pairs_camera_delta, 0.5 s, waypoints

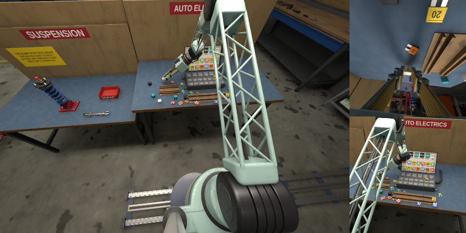R -86 -357 1081, -72 39 57, 0 82 -57, 26. Base. Camera 1584, 0 -57 -82

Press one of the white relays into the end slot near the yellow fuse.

position x=+160 y=-55 z=-40 rotation rx=+1.4 ry=+24.3 rz=-18.3 grip=-9 | base forward=+0 left=+0 turn_left=+0.0
